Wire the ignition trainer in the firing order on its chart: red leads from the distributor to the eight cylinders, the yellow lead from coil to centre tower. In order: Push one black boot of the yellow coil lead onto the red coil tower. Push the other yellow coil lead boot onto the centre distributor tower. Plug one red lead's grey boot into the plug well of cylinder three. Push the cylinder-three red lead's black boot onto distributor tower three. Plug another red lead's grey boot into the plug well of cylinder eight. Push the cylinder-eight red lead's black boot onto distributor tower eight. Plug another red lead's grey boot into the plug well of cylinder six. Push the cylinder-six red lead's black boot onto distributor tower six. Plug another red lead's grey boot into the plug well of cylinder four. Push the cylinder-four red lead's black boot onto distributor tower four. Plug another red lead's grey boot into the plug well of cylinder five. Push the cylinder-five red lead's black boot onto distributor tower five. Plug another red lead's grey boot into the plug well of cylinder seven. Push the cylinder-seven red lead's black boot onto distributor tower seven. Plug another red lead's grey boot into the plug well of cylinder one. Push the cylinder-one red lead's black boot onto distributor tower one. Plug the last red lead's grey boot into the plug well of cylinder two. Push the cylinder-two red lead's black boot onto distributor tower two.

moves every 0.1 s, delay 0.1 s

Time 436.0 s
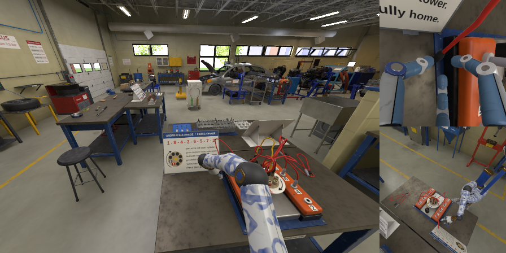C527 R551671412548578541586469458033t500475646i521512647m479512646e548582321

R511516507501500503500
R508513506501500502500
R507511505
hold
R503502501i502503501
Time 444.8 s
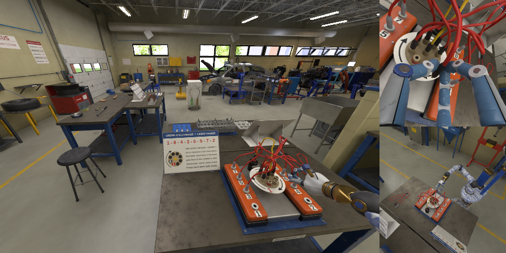C527 R624624362494548588599495510005t500485646i507505643m496506642e623608227

R505519527505509501500
R505518526505508501500e502492518
R503516523504506501500e503498518
R503514520503505501500
R501512517
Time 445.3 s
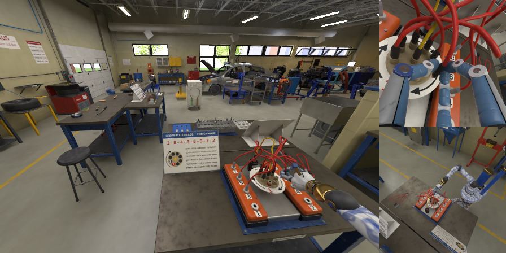C527 R627633375504542591600496498005t500485646i507505643m496506642e624606236

R501510515
R501509514
R501508512
R500505508
hold
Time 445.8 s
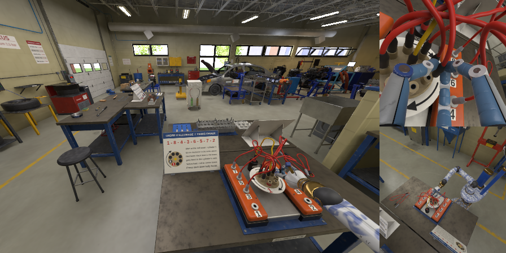C527 R627638382504541591600496497006t500484646i508505643m496507642e625609243

R500500500
hold
hold
Rt500526484i476485481m517483484
hold
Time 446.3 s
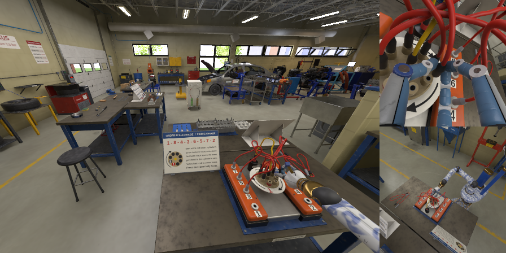C527 R627638382504541591600496497008t500483647i508506644m497508642e625609243

Rt500527484m516482485
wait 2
R501501500499500505500
R501502499497500510500
R501502499496500513500t500525485i478486483m512482487
R500502500497500513500t500521489i484489488m507485492
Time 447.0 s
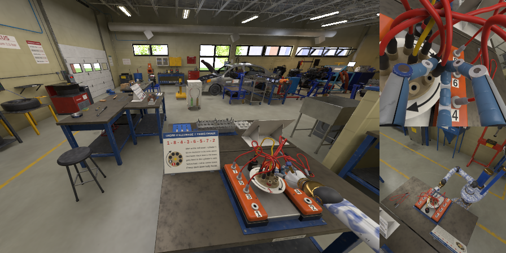C527 R627638381502543590600503497009t500483647i509506644m497508642e625608244

R500502500498500508500t500522488i482489487m508484491
R500501500t500525486i480487485m511482489
Rt500528484i477486482m514481486
Rt500529483i476485481m515480485
Rt500528483
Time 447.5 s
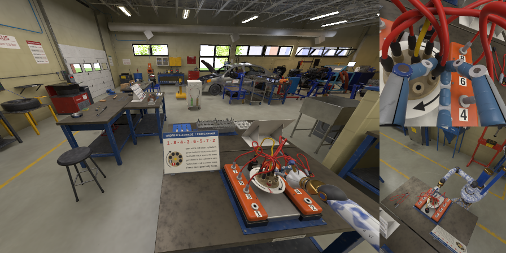C527 R627639381496546589599515497009t500482647i508506644m496508642e626610244

hold
hold
R500502499498500500500
R501503499496500499500m514479485
R501504500
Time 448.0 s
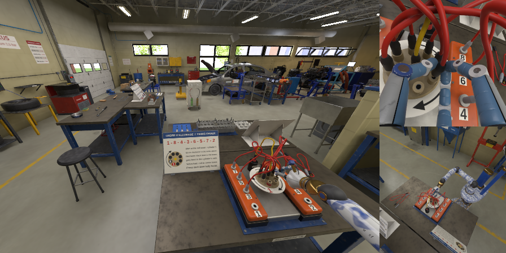C527 R627640381497548587599514496008t500482647i508506644m496508642e626609245

R500505501
R500506501499500500500
R500506500
Ri477485481m513478486
R500503500
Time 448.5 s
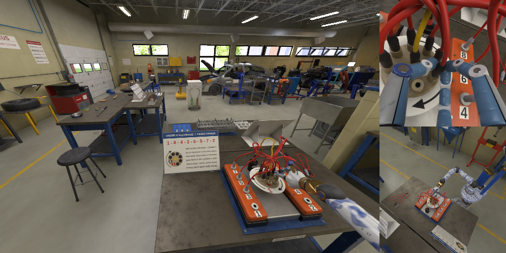C527 R627642381497550587599513496008t500482647i509505644m497508642e626609246

hold
Rt501529482m511478486
hold
R501504500500499497500
R502506500500497494500
R503507500500495492500
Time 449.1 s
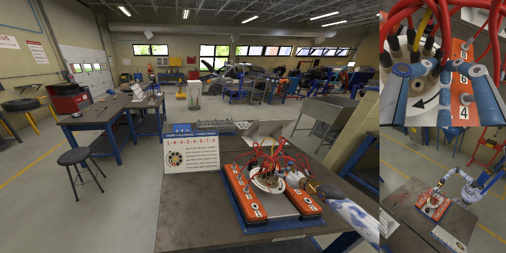C527 R627642381497549587599510497008t500481647i509505644m497507642e626610246

R503507500500495491500
R504510500500497493500t501530482i477487482m511479487
R504513500
Rt500530483i476487481m519486484e501509500
R504509501
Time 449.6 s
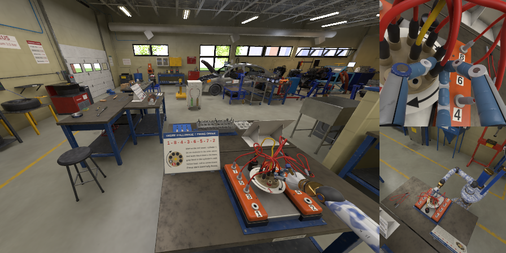C527 R628644381497548587600500503008t500480647i508504643m496505642e627613246

hold
hold
R504507501498500499500t500523489i482490487m514489489
R504506501t500508497i493496496m505496497
R503505501t500499500i501500500m499500500
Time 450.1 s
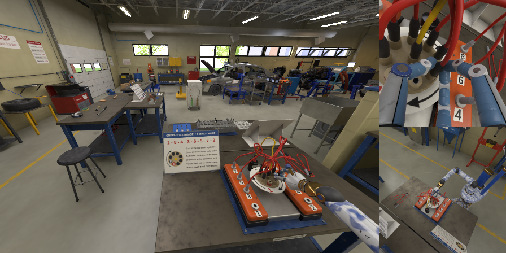C527 R628644381497549587600501503009t500480648i509504644m497506642e627613246

R502503501t500499500i501501500m499501500
R501501501t500500499m498501500
R500499500t500500499i501502500m498502500
R499498500t500498499i505503501m494503502
R499497499t500499499i507504502m490504503
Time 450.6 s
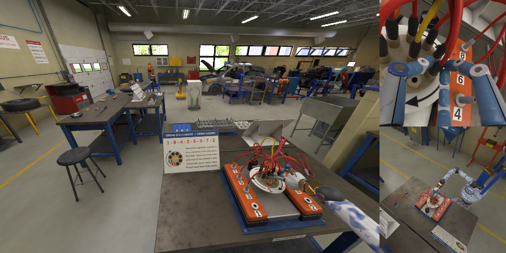C527 R628644381497550587600500503016t500475648i511506644m494508642e626612246

R499495495501500500500t500500498i507504502m489503503
R500493490t500502499i505503502m491502503
R501491482501500501500
R500489476i502502501m497501502
R501488471501500500500t500501500
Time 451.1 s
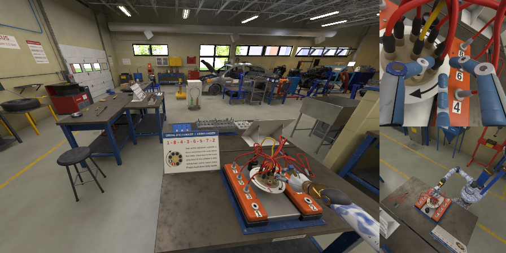C527 R628640374497549587600501503028t500477646i518510646m482511646e625611238

R501487469
R501485467m499500500
R501483466
R501480464
R501480467
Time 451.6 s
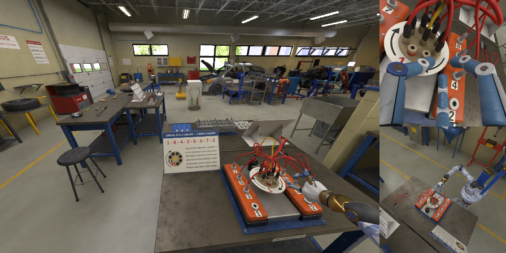C527 R628632357498548588600500502029t500477646i519511647m481511647e621609221

R501487479
R501495493
R500499500
hold
hold
Re496482499
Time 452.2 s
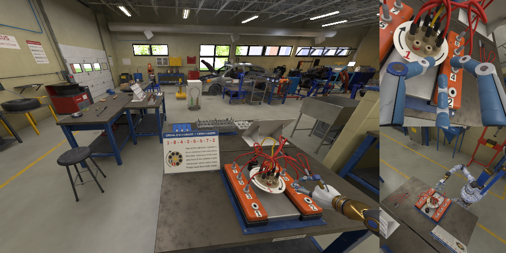C527 R628629351497548588600500503029t500477646i519511647m481511647e620610216

Re490461499
Re487455500
Re487460503
Re487465505
Re488470506
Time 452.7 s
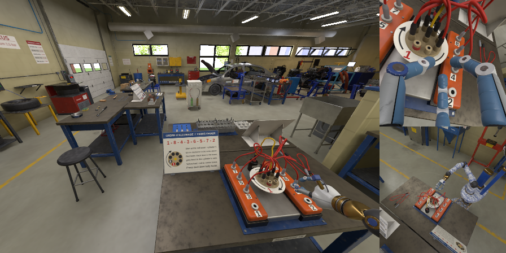C527 R628629351497548587600501503029t500477646i519511647m481511647e614590217

Re489474506
R501499500e490477507
Re491481507
Re493486505
hold
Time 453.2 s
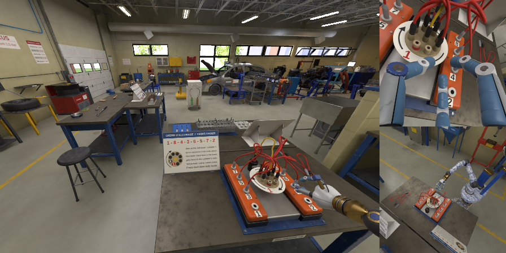C527 R629629351497548587600501503029t500477646i519511647m481511647e609579220

hold
hold
B500499500
B502495500
B506490500
B509483500
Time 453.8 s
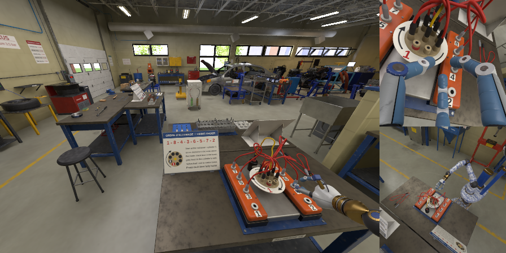C527 R629629351497548587600500503029t500477646i519511647m481511647e610579221

B511477500
R501500499 B514471500
B518465500
B520460500
B522455499
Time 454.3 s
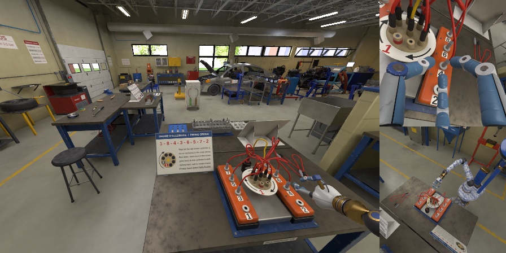C527 R628629351497548587600501503029t500477646i519511647m481511647e611579221

B524450499
B527446500
B529442500
B530439500
B531437499
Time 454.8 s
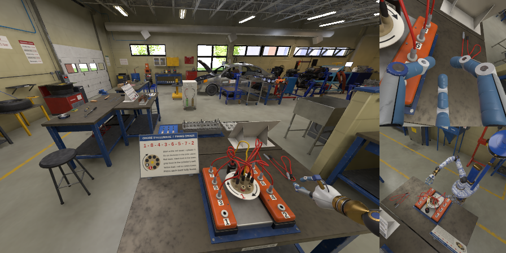C527 R629629351497548587600501503029t500477646i519511647m481511647e612579221

B532435499
B533433500
B534432500
B534432499
B533433499
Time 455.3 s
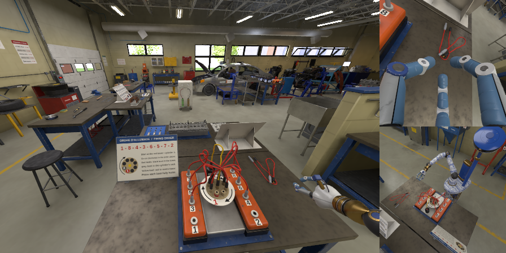C527 R629629351497548587600501503029t500477646i519511647m481511647e609579221

B533433500
B532435500
B531436500
B530440500
B529443500
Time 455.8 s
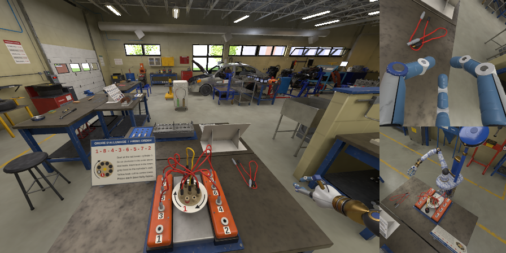C527 R629629351497548587600501503029t500477646i519511647m481511647e612579221

B526446499
B524450499
B522455500
B520461500
B517466500
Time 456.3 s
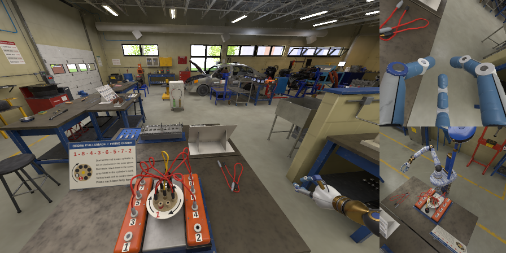C527 R628629351497549587600501503029t500477646i519511647m481511647e610579221

B514471500
B511477500
B509483500
B505490500
B502496500
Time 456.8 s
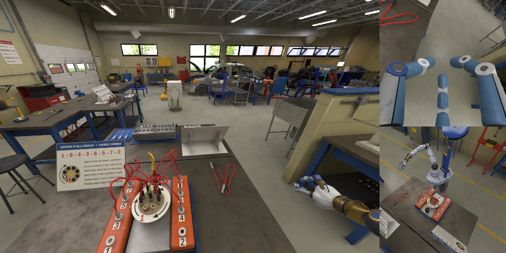C527 R628629351497548587600501503029t500477646i519511647m481511647e609579220

hold
hold
hold
hold
hold
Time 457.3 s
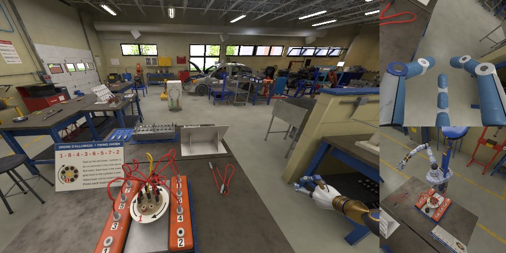C527 R629629351497548587600501503029t500477646i519511647m481511647e609579221

R488487504494497487500t500497500i503501500m497501500e483471511
R476475508487495475500t500496500i505502500m496502500e463445522
R466475512483493469500i504502500e450437533
R466484515482493470500t500498500e445444540
R465491519482494470500e436449549
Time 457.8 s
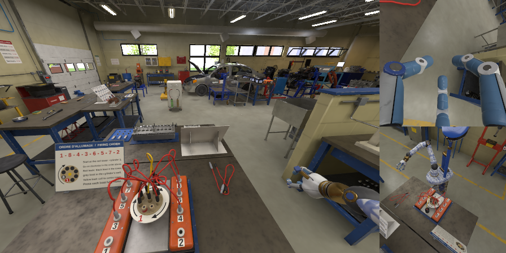C527 R617621355512564576592464516037t500474646i523513647m477513647e590556233

R462496522483495471500e428456554
R464500521490497479500e434469547
R470503518497499488500
R475504515501499492500
R475504514502499494500
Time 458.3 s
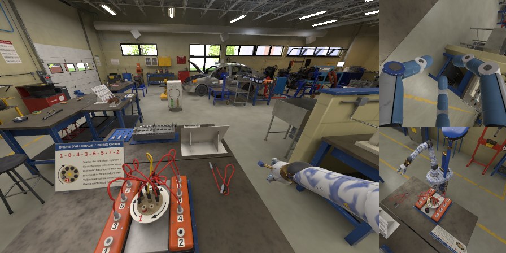C527 R601622365531568567574439527038t500473646i523513647m477513647e560541254

R479503512503500500500
R485504509504500505500
R490505506504501507500
R489505507505500507500
R488505508505500507500
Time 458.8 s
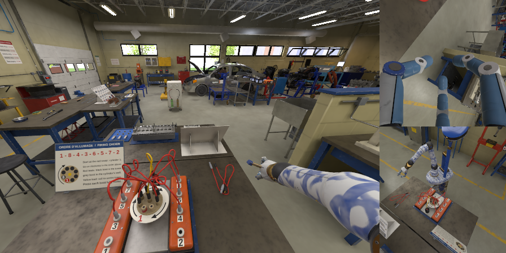C527 R593623369528565571577441523038t500473646i523513647m477513647e555541258

R488506508504500507500
R488506507504500508500e496501508
R488505508504500512500e504502505
R487505508503501516500e512503503
R489506507503501518500
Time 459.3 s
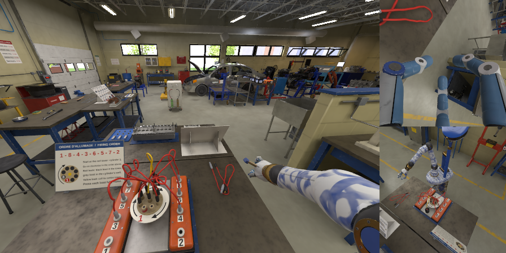C527 R587626374518563576586453519038t500473646i523513647m477513647e555541261

R487507509502500520500
R483510512500500526500
R480514514496501532500
R480516515491501534500
R479517515486502532500
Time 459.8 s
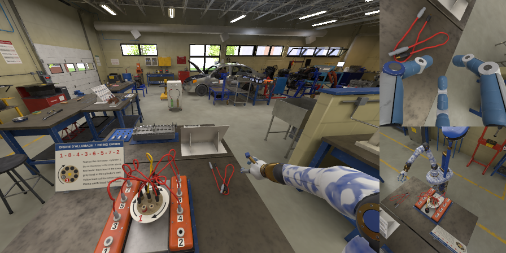C527 R577631380489566574598497517038t500473646i523513647m477513647e564544267

R479520515481503529500
R479522515476504524500
R480524515471505517500
R481526514468507510500
R481528513468510502500
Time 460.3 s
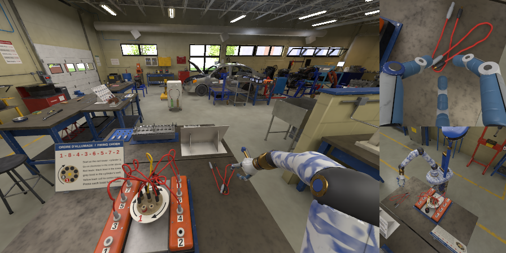C527 R565644387462583541590544496038t500473646i523513647m477513647e568557292

R482530512468512495500
R484532511470513488500
R486537510473513483500
R487543508478512478500
R490543506483509478500
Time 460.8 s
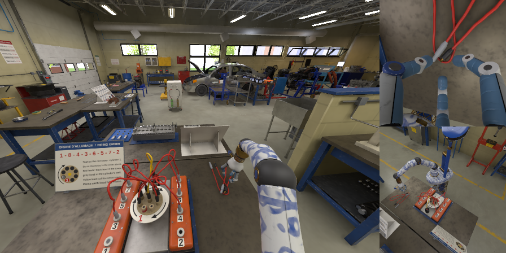C527 R558664391487599499591512460038t500473646i523513647m477513647e552576316

R494526503491505486500
R498509501
hold
hold
hold
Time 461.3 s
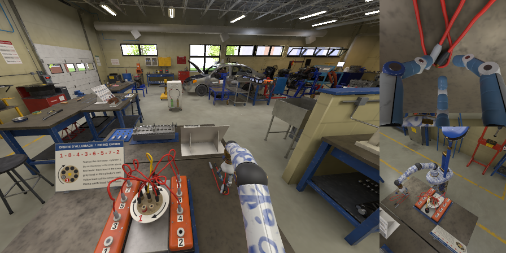C527 R557670392499600491589497455038t500473646i523513647m477513647e546583321

R492512501502498500500
R486523502503496499500
R488525501
R495518500501499499500
R498512497
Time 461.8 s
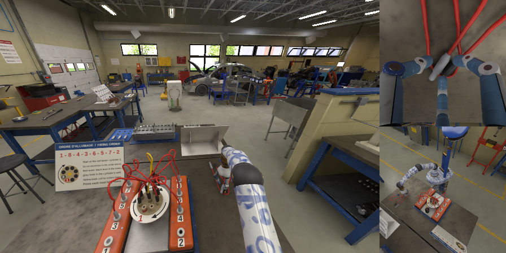C527 R553679392500600494591497458038t500473646i523513647m477513647e543585322

R498509496
R498507494
R498507494
R499506495
R501506496
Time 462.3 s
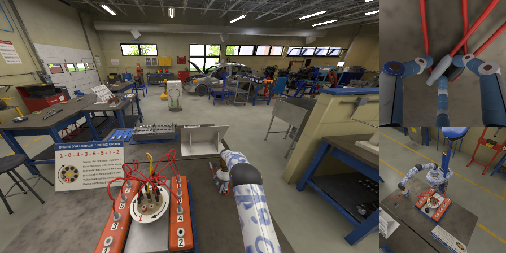C527 R552683390500600495591498458037t500474646i523513647m477513647e543584322

R502506496
Rt500499501
hold
Rt500499502
R501505499
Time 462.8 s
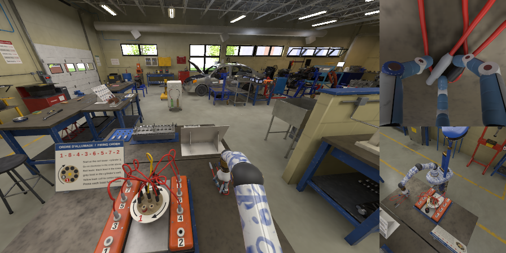C527 R552683390500600496591499458037t500473646i523513647m477513647e543583322

R502501501497501500500
R503498504496503500500
R504499507497503500500t500499501
R504501507
R503502504499501500500t500500499
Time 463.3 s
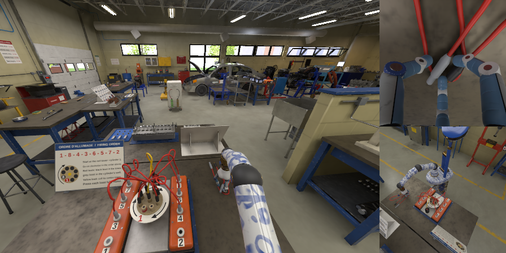C527 R553682392498600492589498455038t500473647i523513647m476513647e544587324

hold
R501501501
hold
hold
R503501503m501501500
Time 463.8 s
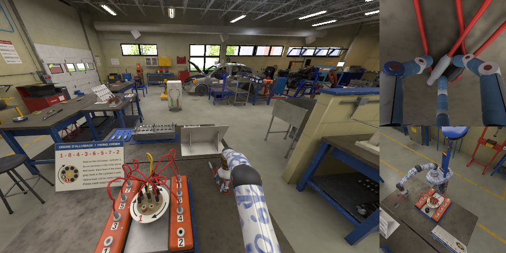C527 R553682392498600491589498455038t500473646i523513647m476513647e545588324

R505502505499500501500
R504502505
R502501502499500500500
Rt500499501
hold
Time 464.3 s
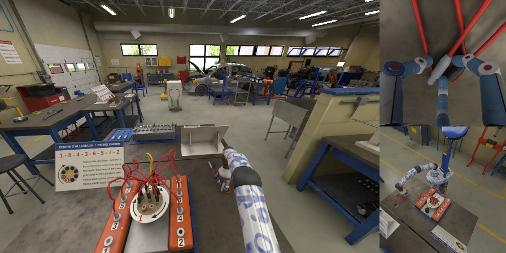C527 R555683394497599490589498455038t500473646i523513647m477514647e546591325

Rm500499500
R500502501t500504500i495497500m505496500
R501502501t500510500i490494500m510494500
R502502502t500512500i489494500m511494500
R502502502t500507500i493496500
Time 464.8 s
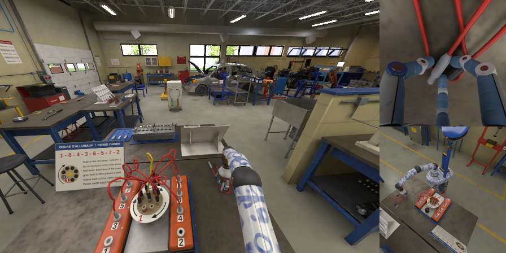C527 R555682394497599490589498455024t500479647i516509647m483510648e546592326

R502503502t500509496i489494494m511493494
R502503502t500519490i478486485m522486485
R502503502t500528484i470481476m530481476
R502502502i475483480m525483480
Ri478484482m522484482
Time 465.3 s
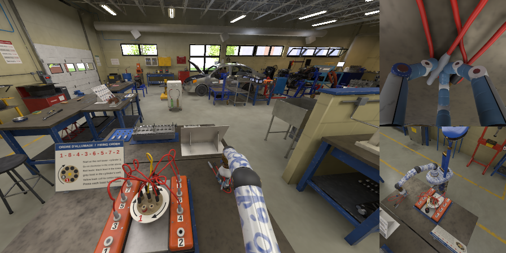C527 R555683395497599490589498455005t500484646i505506642m495506642e547593326

R501502501
Rt500524486
hold
hold
R500490500
R500476499501500499500
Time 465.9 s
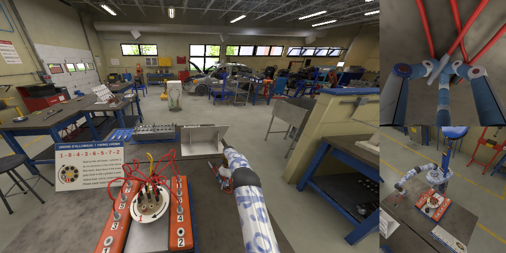C527 R555683396497599490589498455005t500484646i505506643m495506643e547593326

R499463497503500498500
R499456494505500497500
R500450492507500497500
R501445490509500496500
R500444489510500495500
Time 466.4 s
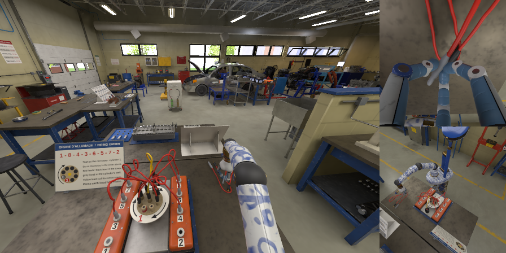C527 R555664393501600497589498455005t500484646i505506643m495506643e544578318

R500443489510500495500
R500444489509500495500
R501445487509500495500
R498444481509500495500
R498445475508500496500
